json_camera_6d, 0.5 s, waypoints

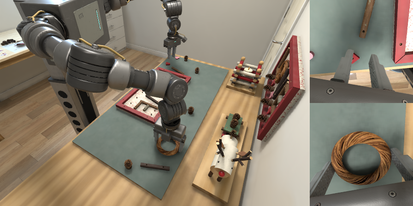R 57 169 696, 0 74 68, 89 31 -33, 99. L 112 -318 1127, 0 74 67, -78 43 -46, 29. Base. Camera 630, 0 -74 -68
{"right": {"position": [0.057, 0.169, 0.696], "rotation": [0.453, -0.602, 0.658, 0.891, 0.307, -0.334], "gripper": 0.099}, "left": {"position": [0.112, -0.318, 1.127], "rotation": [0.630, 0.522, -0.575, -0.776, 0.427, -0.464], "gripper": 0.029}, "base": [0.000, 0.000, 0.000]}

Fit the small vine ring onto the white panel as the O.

{"right": {"position": [0.057, 0.077, 0.711], "rotation": [0.453, -0.602, 0.657, 0.892, 0.307, -0.333], "gripper": 0.089}, "left": {"position": [0.112, -0.318, 1.127], "rotation": [0.631, 0.521, -0.575, -0.776, 0.427, -0.464], "gripper": 0.029}, "base": [0.000, 0.000, 0.000]}
